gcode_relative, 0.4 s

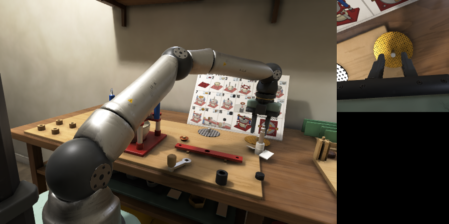R 594 -336 864, 0 1 -100, -26 -97 -1, 33. Base. Camera -199 -274 1117, 89 37 -26, 39 -92 5

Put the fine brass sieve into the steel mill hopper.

G91 G1 X-0.4 Y-0.4 Z-19.3 A-0.3 B0.4 C0.0 S33.2
